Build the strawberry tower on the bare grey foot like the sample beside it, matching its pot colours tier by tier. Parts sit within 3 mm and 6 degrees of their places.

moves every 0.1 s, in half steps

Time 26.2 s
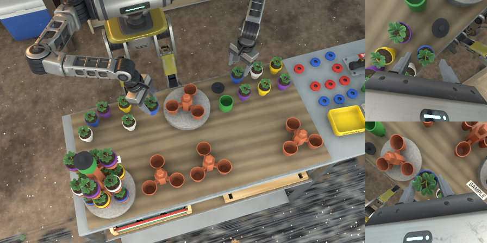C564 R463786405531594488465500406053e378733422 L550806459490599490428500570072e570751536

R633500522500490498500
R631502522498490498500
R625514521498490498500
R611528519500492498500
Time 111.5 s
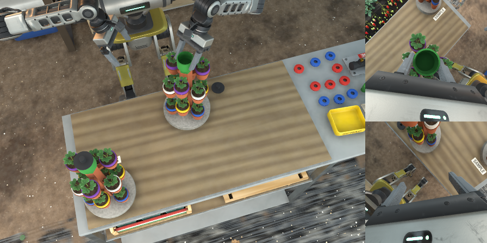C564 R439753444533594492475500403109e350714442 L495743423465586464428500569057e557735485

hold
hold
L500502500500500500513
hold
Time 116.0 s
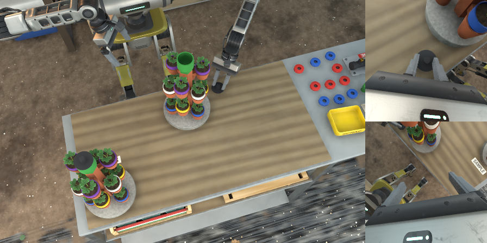C564 R439753444533594492475500403109e350714442 L530824449472581449413500549034e569753540

hold
L500500500500500500500
hold
L500498500500500500496
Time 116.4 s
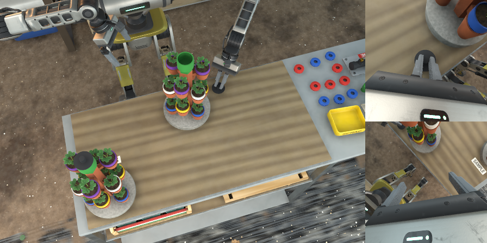C564 R439753444533594492475500403109e350714442 L530824449471581449413500549015e569753540

L500488500
L500474500
L500450500
L500426500
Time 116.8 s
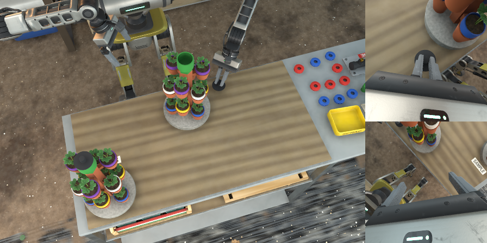C564 R439753444533594492475500403109e350714442 L530816449471581449413500549015e569752542

L500400500
L500384500
L498374500
L496372498
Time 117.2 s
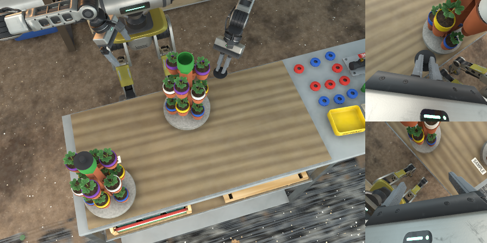C564 R439753444533594492475500403109e350714442 L530791449471581449413500549015e568748546

L496372498
L496372498
L492374496
Re502500500 L486376491e513492428
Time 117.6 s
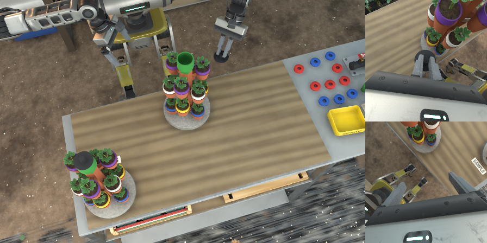C564 R439753444533594492475500403109e350714442 L529766448471581449413500549015e570749539

L471380479e510480404
L455380466e503466382
L438394455e490452371
L430406447
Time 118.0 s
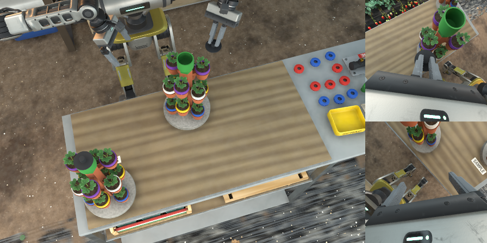C564 R439753444533594492475500403109e350714442 L518740441471581449413500549015e570742516

L424414441
L422424441
L424442443
L430460449
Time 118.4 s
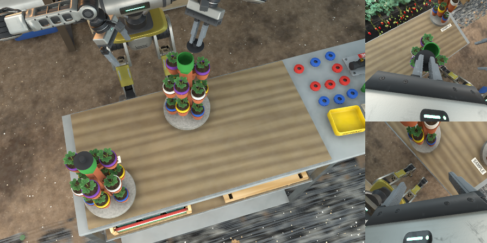C564 R439753444533594492475500403109e350714442 L502725428471581449413500549015e560730493

L446490460
L463514472
L483526485
L492522494
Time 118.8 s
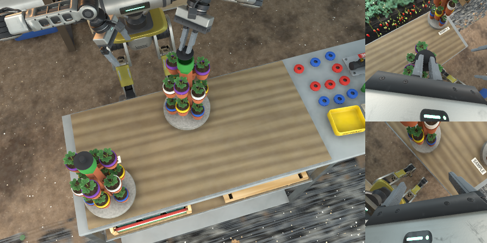C564 R439753444533594492475500403109e350714442 L496727423471581449413500549015e556728486

L498512498
L500506500
hold
hold
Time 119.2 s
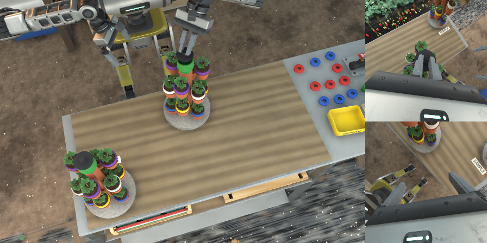C564 R439753444533594492475500403109e350714442 L495729423471581449413500549015e556729486

L502504500
L502510500
L502516502
L502518502
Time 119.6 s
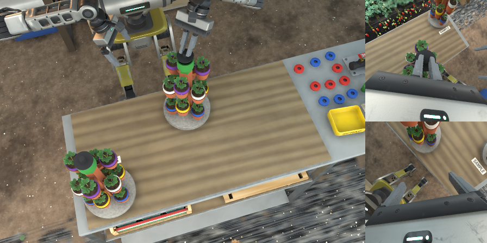C564 R439753444533594492475500403109e350714442 L496731423471581449413500549015e557730486

L500516500
L500514498
L500510500
L500508500
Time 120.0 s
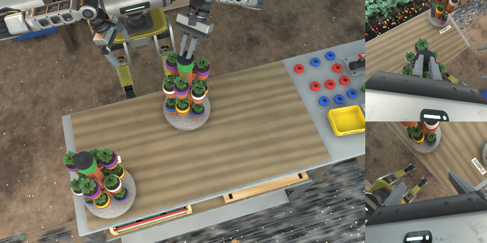C564 R439753444533594492475500403109e350714442 L496734423471581449413500549015e558732487

hold
L500502500
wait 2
L500502500500500500513
hold
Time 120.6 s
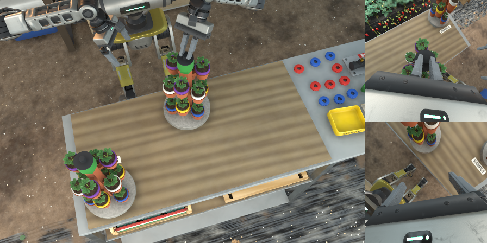C564 R439753444533594492475500403109e350714442 L496734423471581449413500549017e558732487

L500500500
hold
L500494500
L500488500
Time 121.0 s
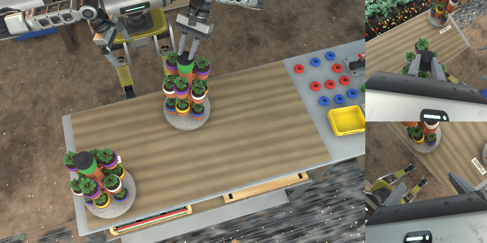C564 R439753444533594492475500403109e350714442 L496734423471581449413500549028e558732487

L504482508
L513480521
L531480535494500502500
L546484552490500506500
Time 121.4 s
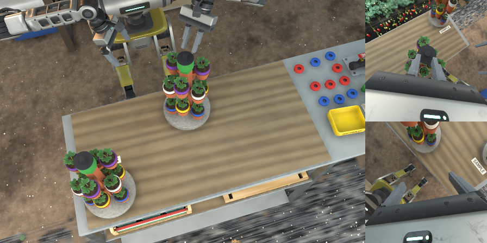C564 R439753444533594492475500403109e350714442 L500730429470579446413500549028e560731490

L557488569484500509500
L567492579477500513500
L572494585473500515540
L574494589473500515540
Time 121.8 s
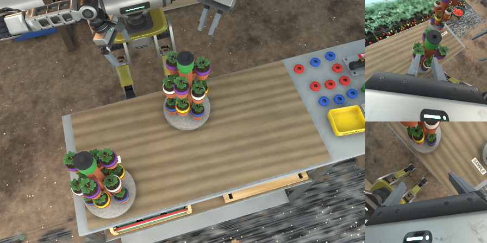C564 R439753444533594492475500403109e350714442 L515728446463565434413500549045e570741515

L570496587475500515540
L565496579477500513540
L557498569484500509540e466520645
L548500556490500506512e466518599
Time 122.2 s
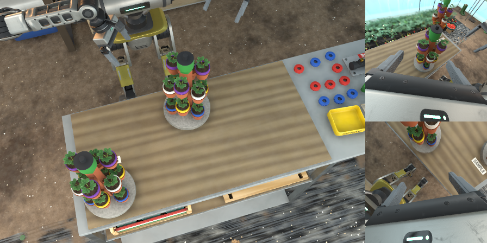C564 R439753444533594492475500403109e350714442 L526727461459553426413500549109e566748551

L536500540494500504500
L523502525
L511502515
hold
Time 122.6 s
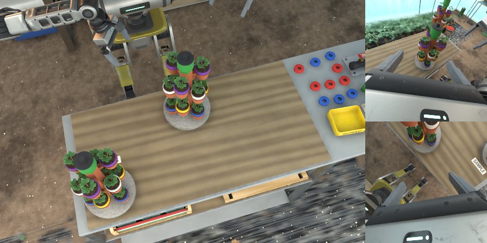C564 R439753444533594492475500403109e350714442 L532727467458550424413500549110e562750560

L502500500
hold
hold
hold
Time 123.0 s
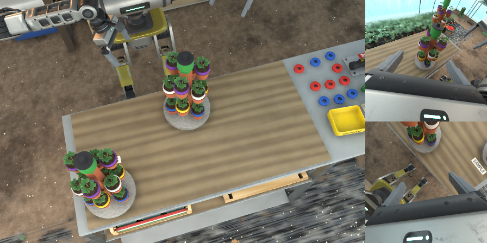C564 R439753444533594492475500403109e350714442 L532727467458550424413500549110e562750560

hold
hold
hold
hold
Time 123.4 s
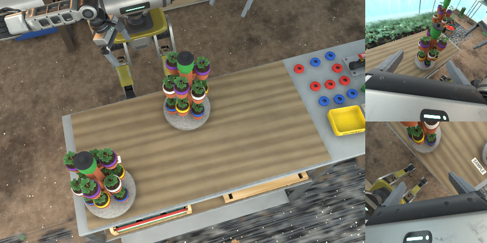C564 R439753444533594492475500403109e350714442 L532727467458550424413500549110e562750560

done
